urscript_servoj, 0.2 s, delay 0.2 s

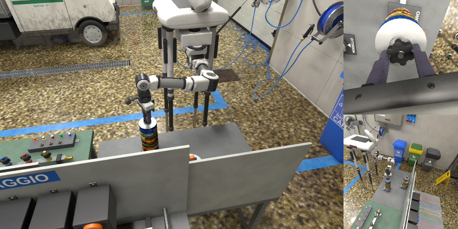R joints 0 96 78 87 -96 -102 161, 641 -387 328, 0 0 -100, -94 -35 0, 40. Torso joints 667. Base. Camera 1514 -416 1079, -75 14 -65, 20 98 -2
servoj([0.0047, 1.6772, 1.3665, 1.5164, -1.6710, -1.7792, 2.8147])
rq_move(162)
set_torso([0.667])
set_base([0.000, 0.000, 0.0000])

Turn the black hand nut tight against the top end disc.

servoj([0.0053, 1.6751, 1.3638, 1.5171, -1.6681, -1.7824, 2.8585])
rq_move(120)
